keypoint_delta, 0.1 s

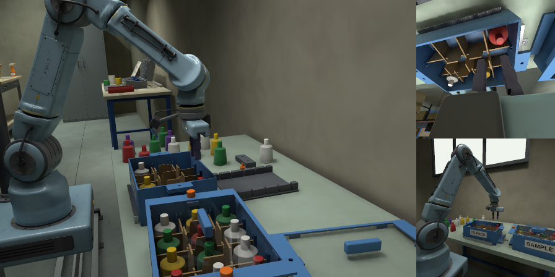R -46 254 855, 1 100 -1, 29 -1 -96, 23. Base. Camera 401, -1 25 97, 100 4 0

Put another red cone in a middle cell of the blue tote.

R476480541497500507502500493
